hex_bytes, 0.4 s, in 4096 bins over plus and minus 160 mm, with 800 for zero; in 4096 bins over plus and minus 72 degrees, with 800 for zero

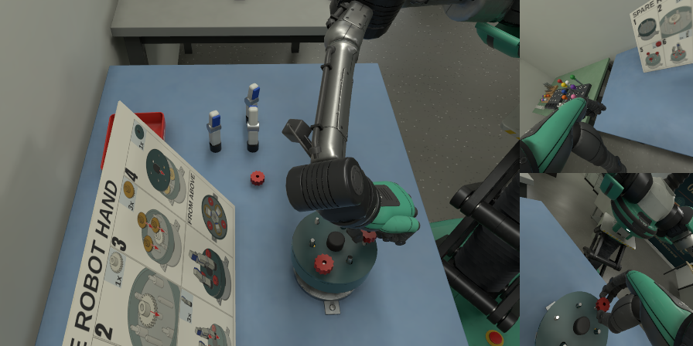R 169 560 342, 3 100 3, 92 -4 40, 19, tips 15 30 124, 24 64 125, 6 63 125, -10 42 56, -22 41 51. L 342 445 75, 0 100 0, 75 0 66, 96, tips 15 12 123, 21 -106 124, 4 -106 125, -12 -107 122, -28 -104 102. Base. Camera 686, 2 78 62, 100 -2 0

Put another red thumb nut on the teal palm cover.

7FF7FB884822829801F4C800800800800800800800800800800800800800800800800800800800800800000800800800800800800800800800800800800800800800800800800
